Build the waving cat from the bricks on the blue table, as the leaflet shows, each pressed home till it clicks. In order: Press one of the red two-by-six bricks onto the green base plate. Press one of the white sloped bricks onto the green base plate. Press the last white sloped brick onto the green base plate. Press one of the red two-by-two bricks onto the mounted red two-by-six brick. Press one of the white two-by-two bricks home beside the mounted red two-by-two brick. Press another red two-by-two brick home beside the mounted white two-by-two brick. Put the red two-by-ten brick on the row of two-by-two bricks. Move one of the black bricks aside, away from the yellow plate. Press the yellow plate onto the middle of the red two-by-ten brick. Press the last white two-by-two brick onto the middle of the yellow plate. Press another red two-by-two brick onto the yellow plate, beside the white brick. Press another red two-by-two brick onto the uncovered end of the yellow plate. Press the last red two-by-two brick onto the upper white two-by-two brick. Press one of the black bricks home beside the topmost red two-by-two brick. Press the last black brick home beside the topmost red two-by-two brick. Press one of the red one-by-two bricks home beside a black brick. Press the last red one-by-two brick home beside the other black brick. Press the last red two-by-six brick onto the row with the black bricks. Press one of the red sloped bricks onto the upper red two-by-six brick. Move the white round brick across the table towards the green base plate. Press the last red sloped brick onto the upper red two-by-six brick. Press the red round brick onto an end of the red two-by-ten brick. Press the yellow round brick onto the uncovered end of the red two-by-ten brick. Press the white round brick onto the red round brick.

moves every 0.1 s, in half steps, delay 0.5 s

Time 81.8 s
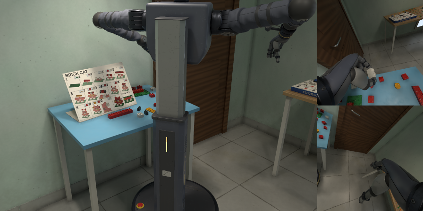C522 R650585623500600500497500600096t515488623i521606624m504606625r487607622l472604602e629516526 L503623721529591470430499429016t515476624i515434625m506455563r490458556l478458551e411541679

L490580474480530489500
L486582473480530489500e565584502
L484582473481526491500e572584498
L484574473486518496500e560566493
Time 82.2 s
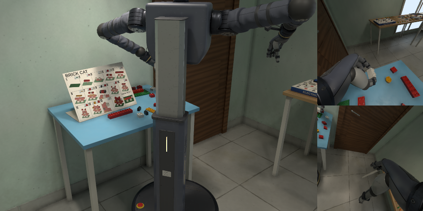C522 R649585623500600500497500600096t515488623i521606624m504606625r487607622l472604602e629516526 L503639715531582452416499446016t515476624i515434625m506455563r490458556l478458551e416557681

L488558481494508500500e538548489
L490536488e518526489
hold
hold
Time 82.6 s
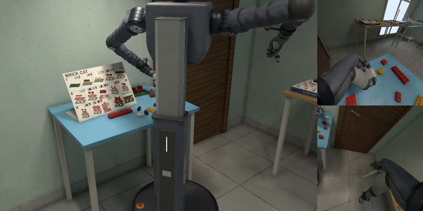C522 R649585623500600500497500600096t515488623i521606624m504606625r487607622l472604602e629516526 L500656708526571434406501465016t515476624i515434625m506455563r490458556l478458551e428574682

hold
hold
hold
L498512501
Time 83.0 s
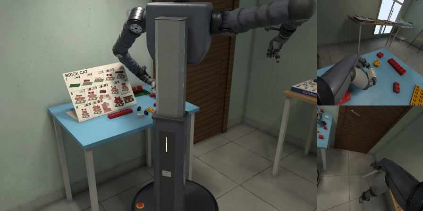C522 R649585623500600500497500600096t515488623i521606624m504606625r487607622l472604602e629516526 L498667704523567429405501470016t515476624i515434625m506455563r490458556l478458551e437585680

L498524501
L500524500
L502518499
L500512500
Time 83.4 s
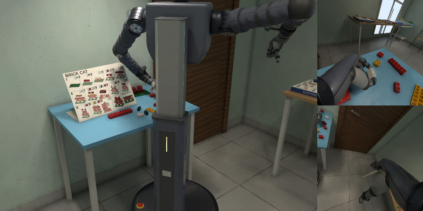C522 R649585623500600500497500600096t515488623i521606624m504606625r487607622l472604602e629516526 L498667704522567430405500470016t515476624i515434625m506455563r490458556l478458551e437585680

L500508500
hold
hold
L500500500
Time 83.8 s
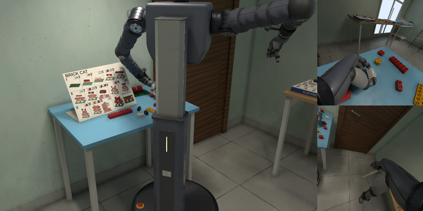C522 R649585623500600500497500600096t515488623i521606624m504606625r487607622l472604602e629516526 L497671705522567430405500470016t515476624i515434625m506455563r490458556l478458551e441587680

hold
Lt501491498i501508498
Lt500497500i500503500
Lt500501500i500499500
Lt500502500i500498500
Lt500503500i500497500
Lt500504500i500496500
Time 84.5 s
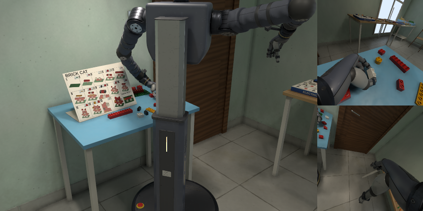C522 R649585623500600500497500600096t515488623i521606624m504606625r487607622l472604602e629516526 L498672705522567430405500470016t515476624i515434625m506455563r490458556l478458551e443589680

Lt500507500i500491500m500501505r500500503l501502502
Li500492500m500502507r500501504l500501503
Li500494500m500502508r500502507l501502506
Lm500500506
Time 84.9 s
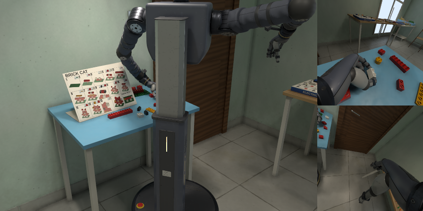C522 R649585623500600500497500600096t515488623i521606624m504606625r487607622l472604602e629516526 L498672705522567430405500470019t515478624i515432625m506455563r490458556l478458551e443589680

Lm500499504r500501505l500500503
Lm500499503r500500502l500500502
Lr500500502l500500502
hold
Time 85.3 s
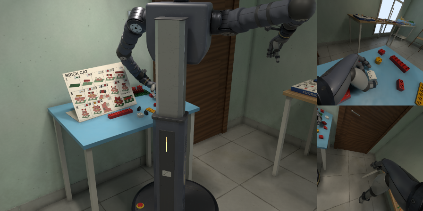C522 R649585623500600500497500600096t515488623i521606624m504606625r487607622l472604602e629516526 L498672705522567430405500470029t515484624i515423625m506457568r490459559l478459554e443589680

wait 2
L500494500
L498468501
L496440499
L487416498507494502500
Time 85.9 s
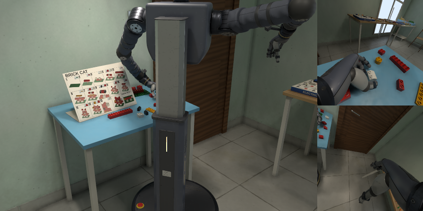C522 R649585623500600500497500600096t515488623i521606624m504606625r487607622l472604602e629516526 L498672705522567430405500470031t515485624i515422625m506457574r490460566l479460559e443589680

L480402495512490505500e396420484
L473396493519486507500e395408476
L471396492521482509500e404408463
L468396488521482509500e414408454
L465398487521482509500
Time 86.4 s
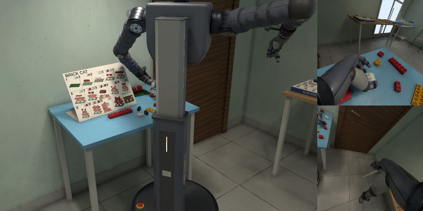C522 R650585623500600500497500600096t515488623i521606624m504606625r487607622l472604602e629516526 L497666705522568430405500470031t515485624i515422625m506457574r490460566l479460559e436585680

L463402488522482510500
L459404489522482510500
L454406486520484513500
L450408485520484513500
